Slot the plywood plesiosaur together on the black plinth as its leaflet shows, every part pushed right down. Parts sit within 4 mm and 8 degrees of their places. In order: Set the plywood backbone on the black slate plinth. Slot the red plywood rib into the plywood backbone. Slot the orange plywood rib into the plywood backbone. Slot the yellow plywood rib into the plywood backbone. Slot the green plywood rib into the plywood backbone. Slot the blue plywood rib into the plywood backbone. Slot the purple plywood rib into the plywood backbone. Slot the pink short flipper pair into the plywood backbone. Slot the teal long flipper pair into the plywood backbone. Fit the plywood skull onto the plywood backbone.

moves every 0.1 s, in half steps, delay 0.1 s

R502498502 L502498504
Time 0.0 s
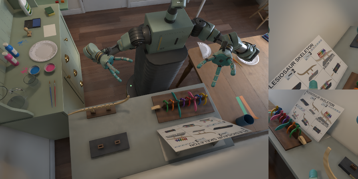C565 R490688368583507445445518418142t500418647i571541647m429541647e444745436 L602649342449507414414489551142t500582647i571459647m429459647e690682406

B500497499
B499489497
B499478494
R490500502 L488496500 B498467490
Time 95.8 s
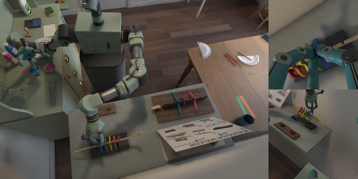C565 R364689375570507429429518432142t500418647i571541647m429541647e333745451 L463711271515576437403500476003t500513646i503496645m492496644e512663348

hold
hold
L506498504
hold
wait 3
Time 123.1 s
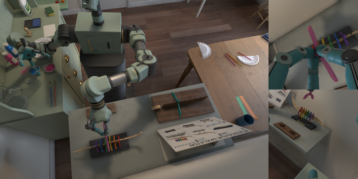C565 R364689375570507429429518432142t500418647i571541647m429541647e333745451 L468681276515580441403500476002t500513646i503496645m492496644e514650352

L407528457i484510489e370522490
L426550465e396534491
L446566475498500500500
L468578486
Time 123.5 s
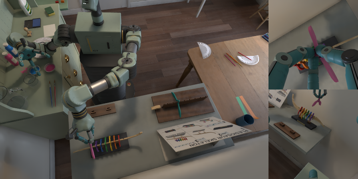C565 R364689375570507429429518432142t500418647i571541647m429541647e333745451 L454687269515580441403500475002t500513646i503496645m493496644e498653351

L486584494t500490496i490508493m509505495
L496582500
L500578502t500490495e504540490
L502566504
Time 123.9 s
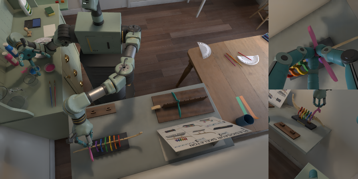C565 R364688375570507429429518432142t500418647i571541647m429541647e333745451 L450705267515579441403500476002t500513647i504496645m492496645e495663348

L502550504
L502528504
hold
hold
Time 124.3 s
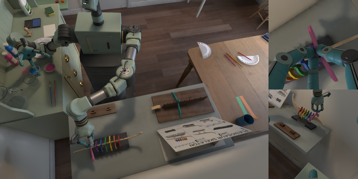C565 R364689375570507429429518432142t500418647i571541647m429541647e333745451 L450712267515579441403500476002t500513646i504496645m492496645e496667348

hold
hold
L506500502502502504500
L508504500504506506500
L508508500504506506500
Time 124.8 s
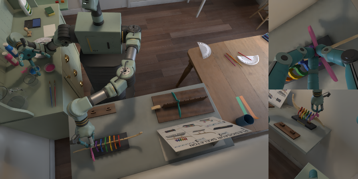C565 R364689375570507429429518432142t500418647i571541647m429541647e333745451 L450712267514580441403499476002t500513646i504496645m492496645e497667348

L506510502
L504512504
L502512504
L502510504
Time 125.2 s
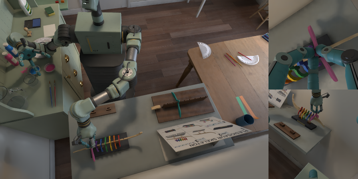C565 R364688375570507429429518432142t500418647i571541647m429541647e333745451 L451715267511581442402497478002t500513646i504496645m492496645e499669347

L502510502
L502510502
L502510502
L502510504
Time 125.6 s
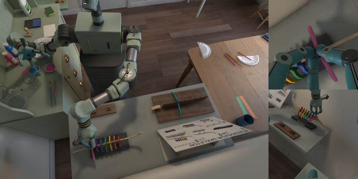C565 R364689375570507429429518432142t500418647i571541647m429541647e333745451 L451717267511581442402497478002t500513646i504496645m492496645e499670347

L502510504
L504512504
L504512504
L504512504
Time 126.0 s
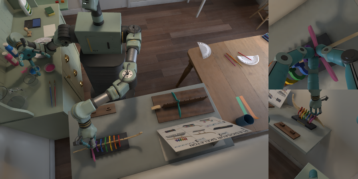C565 R364689375570507429429518432142t500418647i571541647m429541647e333745451 L451719267511581442402497478002t500513646i504496645m492496645e499671347

L502508502
L502504502
hold
hold
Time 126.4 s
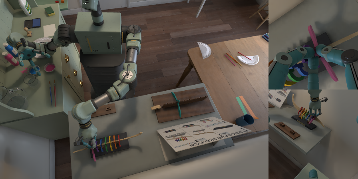C565 R364689375570507429429518432142t500418647i571541647m429541647e333745451 L451721267511581442402497478002t500513646i504496645m492496645e499673346

L502494504t500493497i494505496m506503497
L502492506t500499499i499501499m501501499
Lt500501500i501499500m499499500
Lt500502500i502499500m498499500
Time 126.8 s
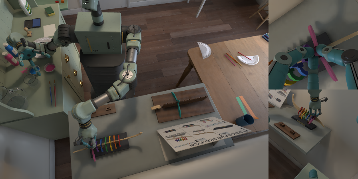C565 R364689375570507429429518432142t500418647i571541647m429541647e333745451 L451721267511581442402497478004t500515647i504496646m491495645e499673346

Lt500503500i503498500m497499500
L502494502t500506500i508496500m495497500
L502480502i511495501m494496501
L506464502t500502500m495497501
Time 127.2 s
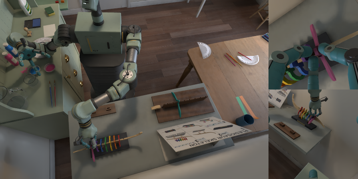C565 R364689375570507429429518432142t500418647i571541647m429541647e333745451 L451720267511581442402497478018t500521647i512492646m486492645e500672347

L522444512500496504500m496498501
L542436525498492506500i503499500
L571448541498488510500
L597472553498484512500
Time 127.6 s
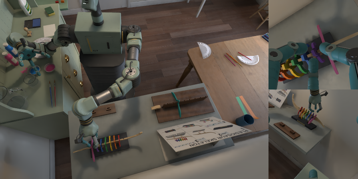C565 R364689375570507429429518432142t500418647i571541647m429541647e333745451 L457710271510580441403494475024t500521647i517490646m483490646e508665347

L611490560498480514500
L615498564498480514500e626502522
L613500564498480514500e624506530
L613500564498480514500e618510536
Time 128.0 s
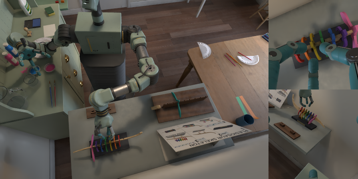C565 R364688375570507429429518432142t500418647i571541647m429541647e333745451 L477709281510580441408485464025t500521647i518490646m483490646e532664351

L613498564498478514500e615512544
L613498566498478514500
L613498564498480514500
L613498564498480514500
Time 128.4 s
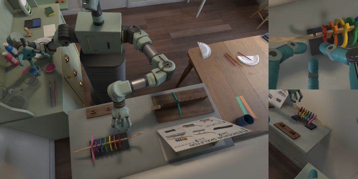C565 R364688375570507429429518432142t500418647i571541647m429541647e333745451 L495709291511580441414477454025t500521647i518490646m483490646e549665358

L613500564500480514500
L613498564500480514500
L613498564498480514500
L613498564498480514500
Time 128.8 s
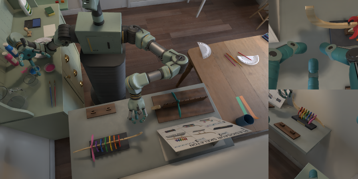C565 R364688375570507429429518432142t500418647i571541647m429541647e333745451 L516709303511580441423469444025t500521647i518490646m483490646e568668371

L611498564498480514500
L611498564498480512500
L611500564498480512500
L611500564498480514500
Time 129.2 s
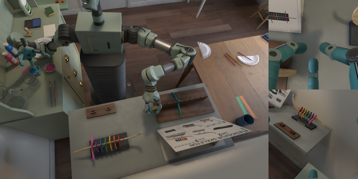C565 R364688375570507429429518432142t500418647i571541647m429541647e333745451 L536709314511580441434462435025t500521647i518490646m483490646e583672389

L613498562498478514500
L611498564498478514500
L611498564498480514500
L611498564498480514500
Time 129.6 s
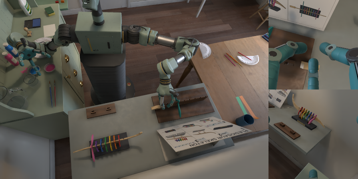C565 R364688375570507429429518432142t500418647i571541647m429541647e333745451 L557710325512580441447455428025t500521647i518490646m483490646e593677409

L611498562498480514500
L607502559496480512500
L591520553496484510500
L571540543498486508500
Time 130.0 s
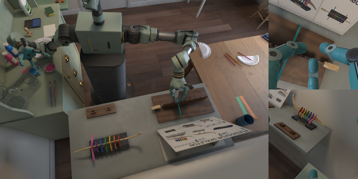C565 R364688375570507429429518432142t500418647i571541647m429541647e333745450 L579711337512580441461449423025t500521647i518490646m483490646e598681435

L544550527500492506500
L520548512
L504530504
hold
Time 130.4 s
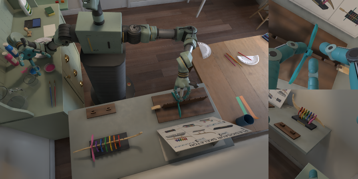C565 R364688375570507429429518432142t500418647i571541647m429541647e333745450 L585719340512580442466448422025t500521647i518490646m483490646e598682441

hold
hold
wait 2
L498496500
L496496500
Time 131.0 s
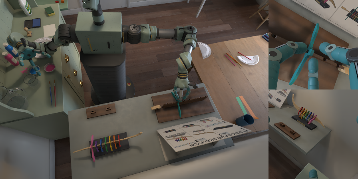C565 R364688375570507429429518432142t500418647i571541647m429541647e333745450 L584720341512580442466448422025t500521647i518490646m483490646e598682442

hold
hold
hold
L492506500
L486514500
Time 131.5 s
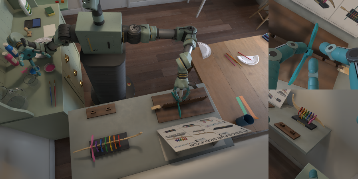C565 R364688375570507429429518432142t500418647i571541647m429541647e333745450 L584720340512580442466448422025t500521647i518490646m483490646e598682441

L484522498
L488526500
L492526500
L496520502
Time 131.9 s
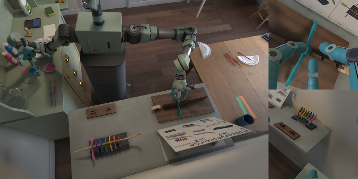C565 R364688375570507429429518432142t500418647i571541647m429541647e333745450 L582724340512580442466448422025t500521647i518490646m483490646e598682440

L498512502
hold
hold
Lt500495500i497502501m503501501
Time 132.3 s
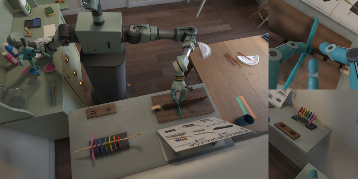C565 R364688375570507429429518432142t500418647i571541647m429541647e333745450 L581727340512580442466448422025t500521647i518490646m483490646e598682440

hold
Lt500495500i496502500m504502500
Lt500495500i494503500m505503500
Lt500495500m505503500
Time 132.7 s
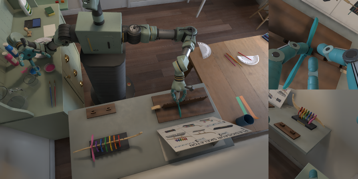C565 R364688375570507429429518432142t500418647i571541647m429541647e333745450 L581727340512580442466448422016t500515647i515491647m486492647e598682440

Lt500495500i499500499m502501500
Lt500495500m500500499
Lt500495500m500500499
Li498501499m501501499
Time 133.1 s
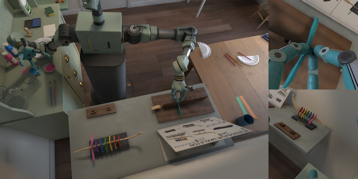C565 R364688375570507429429518432142t500418647i571541647m429541647e333745450 L581727340512580442466448422010t500509647i514491647m488493647e598682440

Lt500496498i492505497m507504497
Lt500494495i488507494m511507494
Lt500495496i490506495m508505496
L498494502i490507495m506504497
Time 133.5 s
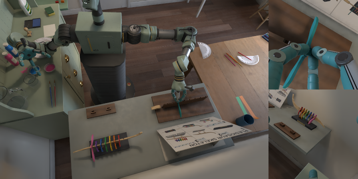C565 R364688375570507429429518432142t500418647i571541647m429541647e333745450 L582727340512580442466448422004t500506646i513492647m492495645e598682440

L498478502t500493497i488507494m508505496
L498456502t500492495i487508492m510505494
L498428502
L498404502m509505494
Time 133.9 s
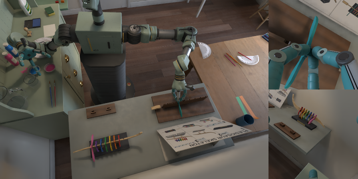C565 R365688375570507429429518432142t500418647i571541647m429541647e333745450 L582724340512580441465448422003t500506646i512493646m493496645e598682440

L496384500
L490376496
L474378486t500491495i487509492m510505494
L456386471t500490495i485510491m512506493e491468418
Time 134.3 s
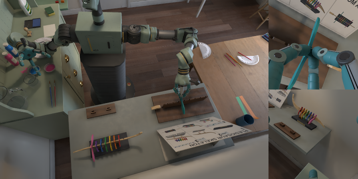C565 R364688375570507429429518432142t500418647i571541647m429541647e333745450 L581705339512580441466448422002t500506645i512493646m493497644e598680436

L435406455t500488493i483511489m513507491e485460400
L417426445500498500500t500492496i488508493m509505495e478454392
L403456437e470456390
L395476431
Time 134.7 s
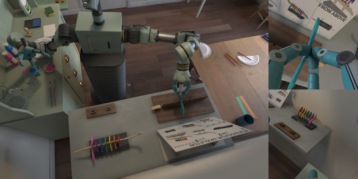C565 R364688375570507429429518432142t500418647i571541647m429541647e333745451 L571687332512580442466448422002t500506645i511493646m494497644e596674419

L393490429500498498500
L393494429
L393496431498498500500
L393498431
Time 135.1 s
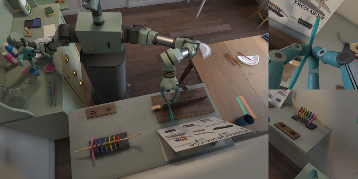C565 R364688375570507429429518432142t500418647i571541647m429541647e333745451 L549684317514580442466449421002t500507646i512493646m493497644e585665394

L393498431
L395498429
L395496429500500500500
L395498429500498500500
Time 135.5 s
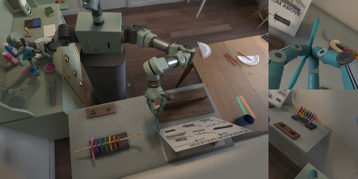C565 R364688375570507429429518432142t500418647i571541647m429541647e333745451 L532684305514580442467448421002t500507646i512493646m493497644e575662380

L393498431
L393498431e399478429
L395500431e397480437
L401506433t500491495i487508493m510505494e397482445
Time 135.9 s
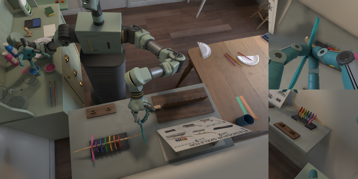C565 R364688375570507429429518432142t500418647i571541647m429541647e333745451 L510685290514581443468449420002t500507646i512493646m493497644e553657362

L415528443t500489494i485509491m512506492e411498453
L431550455t500488493i483510489m514507491
L456570471i483511488m514507490
L478580484t500492496i488508493m509504495e484544482
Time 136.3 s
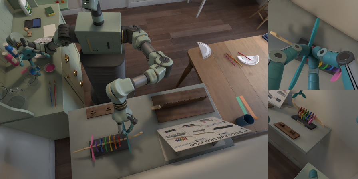C565 R364689375570507429429518432142t500418647i571541647m429541647e333745451 L494691279514580442468449420002t500506645i511493646m494497644e539659355

L494584496e500540490
L500580502e504538492
L502568504500498500500t500492495
L502552504
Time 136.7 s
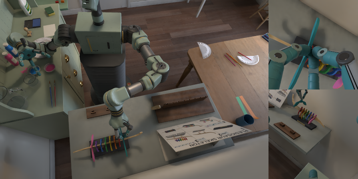C565 R364688375570507429429518432142t500418647i571541647m429541647e334745451 L492706278514580442468449421002t500506646i511493646m493497644e540666354

L502530502
hold
hold
hold
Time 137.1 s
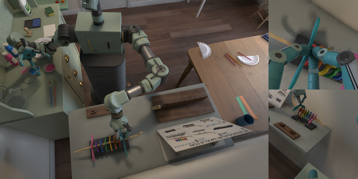C565 R364689375570507429429518432142t500418647i571541647m429541647e334745451 L492712278515580442468449420002t500506645i511493646m493497644e540668353

hold
hold
hold
L504498504
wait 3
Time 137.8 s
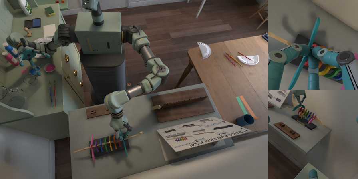C565 R364688375570507429429518432142t500418647i571541647m429541647e334745451 L492712278515580442468449420002t500506645i511493646m493497644e541668353

L502498502500502500500
L502500502504506496500
L504506500508510492500
L504508500508508494500
L502510502
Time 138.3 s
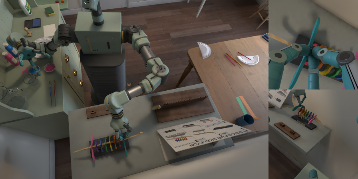C565 R364688375570507429429518432142t500418647i571541647m429541647e334745451 L492713278515582444464452420002t500506645i511493646m493497644e540668353

L502510504
L502512504
L502512502
L502512502
